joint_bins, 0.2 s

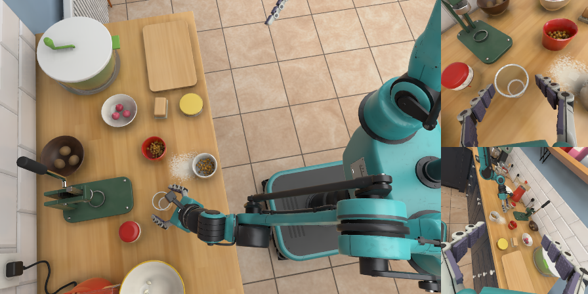R joints 64 22 127 63 109 54, 409 -454 363, 61 67 -43, 79 -47 40, 116. L joints -14 61 151 20 52 -31, 719 -68 35, 53 -41 -74, -61 -79 0, 90. Torso joints 305. Camera 568 79 1015, -5 -29 -96, -98 17 0

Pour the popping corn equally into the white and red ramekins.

128 128 128 128 128 128 255 131 108 127 130 129 124 197 128
